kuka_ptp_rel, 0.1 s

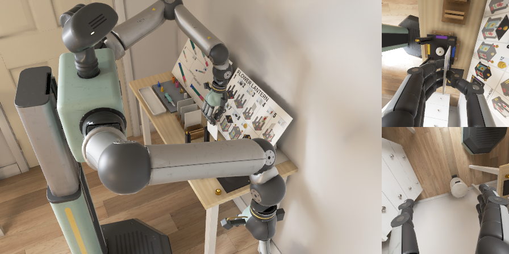R joints -5 127 -3 105 -70 33 22, 413 -531 354, 0 0 -100, 0 100 0, 126, tips 0 -75 145, 23 74 147, 0 74 147, -23 74 147. L joints 112 26 -119 101 -68 23 -5, 501 128 216, -13 -3 -99, 97 20 -13, 0, tips 0 8 144, 23 -7 146, 0 -7 146, -23 -7 146. Torso joints 759. Base. Camera 135 -968 1209, 18 72 -67, 97 -24 0

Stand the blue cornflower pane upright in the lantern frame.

R: PTP_REL {A1 -0.07, A2 0.03, A3 0.05, A4 -0.03, A5 0.01, A6 0.02, A7 0.01}
L: PTP_REL {A1 -0.66, A2 0.00, A3 -0.20, A4 -0.09, A5 0.35, A6 -0.62, A7 -0.06}
